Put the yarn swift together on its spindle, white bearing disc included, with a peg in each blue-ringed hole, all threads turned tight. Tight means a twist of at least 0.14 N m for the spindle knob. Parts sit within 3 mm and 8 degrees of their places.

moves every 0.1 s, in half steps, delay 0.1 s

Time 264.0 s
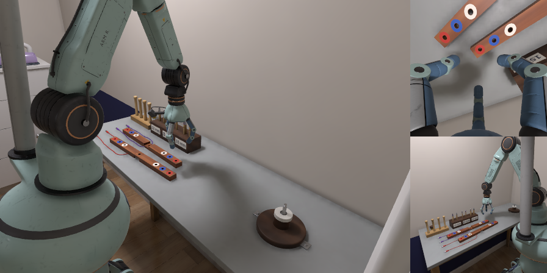C526 R477618483501600499540501591068t500458646i536521646m464521646e453483441

R425518576504534501500
R425522576503536503500
R430526573501536503500
R434532569502532501500
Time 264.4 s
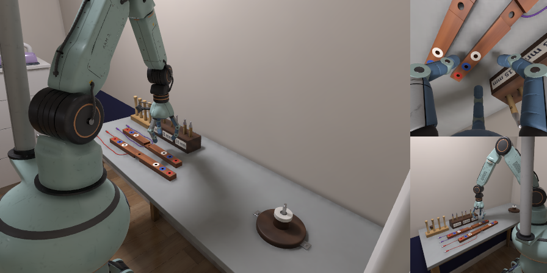C526 R460623499500600499563500578068t500458646i536521646m464521646e448488452

R452538550502522501500
R474538528502512501500
R489524511
R497506503502502501500
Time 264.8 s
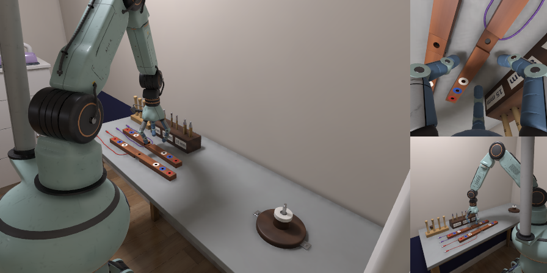C526 R453630506501600499571500570068t500458646i536521646m464521646e445493460

hold
hold
R501518503500502500500
R502534505t500505499i493496499m507496499
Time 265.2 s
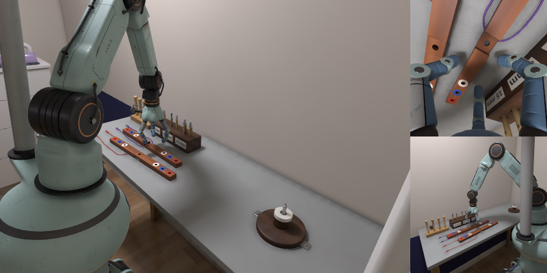C526 R453632506500600500572500569068t500458646i536521646m464521646e446495461

R502540507500502500500t500502500i498499500m502499500
R500540504500504500500t500507499i491495498m509495498
R499534502t500503501i497499501m503499501
R500524500t500510501i491495501m509495501
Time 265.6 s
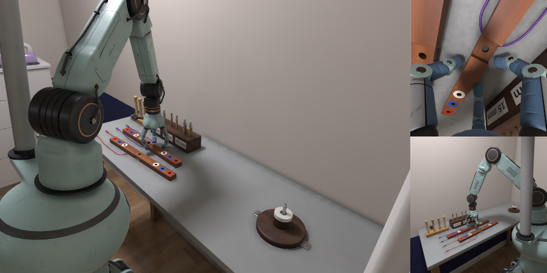C526 R453640507500600500573500568054t500464646i530517645m470517645e447500467

R500512500t500510501i492496501m508495501
Rt500511500i490494500m510494500
Rt500504499i495497499m506496499
Rt500517493i482489491m519487490
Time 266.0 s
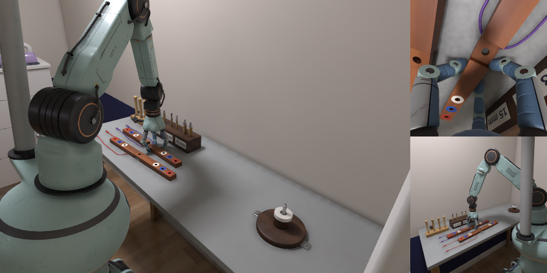C526 R453641507500600500573500568040t500470647i522514647m477515647e447501467

Rt500529484i469481478m531479477
Rt500535480i467478473m534477472
Rt500535479i478478480m522478480
Rt500538478i485476485m514476486
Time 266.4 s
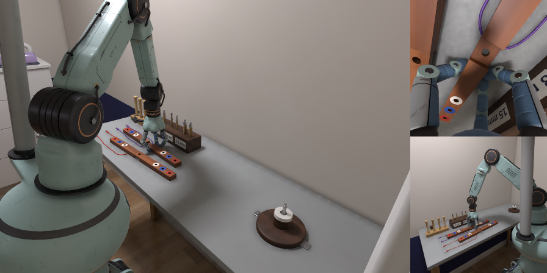C526 R453642507500600500573500568022t500471646i506513640m494513639e447502467

Rt500536480i486475485m513475486
Ri486474485
Ri487474484m512474485
Rt500537479i488473484m511474485
Rm510473486
